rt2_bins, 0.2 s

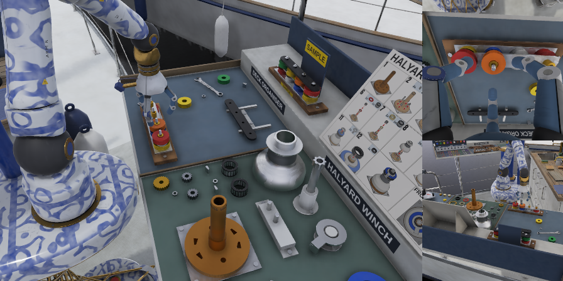R 344 229 966, 1 1 -100, 55 84 1, 72, tips 0 -44 147, 38 22 147, -38 22 147. Base. Camera 182 -595 1577, 30 69 -66, 92 -39 1

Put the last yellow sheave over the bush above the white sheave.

0 128 128 134 128 128 128 113 128 128 128 128 128 128 128 128 128 128 128 128
